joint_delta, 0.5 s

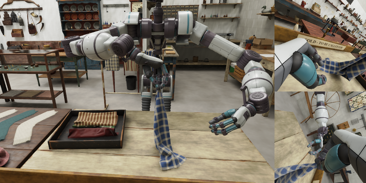R joints 90 44 -77 105 105 -45 -68, 683 18 1118, 43 32 -85, -34 92 17, 0, tips 17 49 153, 30 60 154, 6 65 155. L joints 53 59 -54 83 138 -39 -12, 710 278 936, -15 -87 -48, -99 17 0, 29, tips 21 -33 153, 30 -83 154, 6 -83 155. Torso joints 532. Base. Camera 1499 11 1402, -93 -11 -36, -11 99 -2

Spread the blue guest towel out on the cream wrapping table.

R427498564489599498254501t506515496i499492497m501495498 L509489502474501462486501t500501500i500500500m500500500 B500500500
